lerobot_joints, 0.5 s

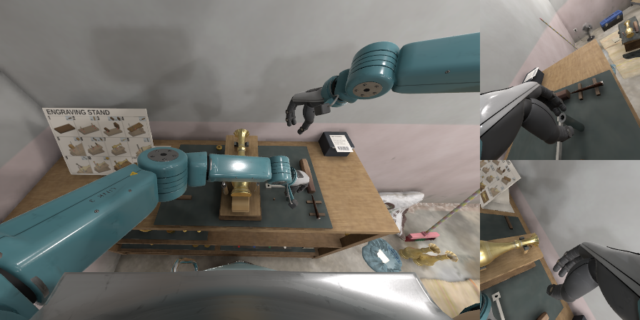R joints 125 46 -126 114 76 -43 51, 495 -173 322, 1 0 -100, 91 41 1, 27, tips 15 26 125, 24 68 126, 6 68 125. L joints 66 -10 -100 68 47 -43 33, 393 -202 88, 0 0 -100, -49 87 0, 32, tips 15 -23 124, 24 -70 126, 6 -70 125. Torso joints 414. Base. Head 0 52. Camera 112 0 643, 61 0 -79, 0 -100 0
{"right_j1.pos": 124.9, "right_j2.pos": 46.2, "right_j3.pos": -125.7, "right_j4.pos": 114.0, "right_j5.pos": 75.7, "right_j6.pos": -43.1, "right_j7.pos": 51.2, "right_grip.pos": 28, "right_thumb_x.pos": 15.3, "right_thumb_y.pos": 25.8, "right_thumb_z.pos": 124.6, "right_index_x.pos": 23.9, "right_index_y.pos": 68.0, "right_index_z.pos": 125.9, "right_middle_x.pos": 6.3, "right_middle_y.pos": 67.7, "right_middle_z.pos": 125.4, "left_j1.pos": 66.5, "left_j2.pos": -10.0, "left_j3.pos": -99.7, "left_j4.pos": 68.4, "left_j5.pos": 47.2, "left_j6.pos": -43.3, "left_j7.pos": 32.8, "left_grip.pos": 33, "left_thumb_x.pos": 15.2, "left_thumb_y.pos": -23.3, "left_thumb_z.pos": 124.4, "left_index_x.pos": 23.6, "left_index_y.pos": -69.8, "left_index_z.pos": 125.8, "left_middle_x.pos": 6.1, "left_middle_y.pos": -70.1, "left_middle_z.pos": 125.4, "t1.pos": 413.8, "forward.pos": 0.0, "left.pos": 0.0, "turn_left.pos": 0.0, "pan.pos": 0.0, "tilt.pos": 52.1}

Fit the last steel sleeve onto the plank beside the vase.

{"right_j1.pos": 124.9, "right_j2.pos": 46.2, "right_j3.pos": -125.7, "right_j4.pos": 114.0, "right_j5.pos": 75.6, "right_j6.pos": -43.1, "right_j7.pos": 51.2, "right_grip.pos": 28, "right_thumb_x.pos": 15.4, "right_thumb_y.pos": 25.8, "right_thumb_z.pos": 124.6, "right_index_x.pos": 24.3, "right_index_y.pos": 68.7, "right_index_z.pos": 125.9, "right_middle_x.pos": 6.3, "right_middle_y.pos": 67.8, "right_middle_z.pos": 125.5, "left_j1.pos": 65.4, "left_j2.pos": -10.1, "left_j3.pos": -99.0, "left_j4.pos": 67.8, "left_j5.pos": 46.4, "left_j6.pos": -43.2, "left_j7.pos": 32.1, "left_grip.pos": 24, "left_thumb_x.pos": 15.2, "left_thumb_y.pos": -28.3, "left_thumb_z.pos": 124.4, "left_index_x.pos": 23.6, "left_index_y.pos": -63.9, "left_index_z.pos": 125.8, "left_middle_x.pos": 6.1, "left_middle_y.pos": -65.1, "left_middle_z.pos": 125.4, "t1.pos": 414.0, "forward.pos": -0.1, "left.pos": 0.0, "turn_left.pos": 0.0, "pan.pos": -0.1, "tilt.pos": 52.1}
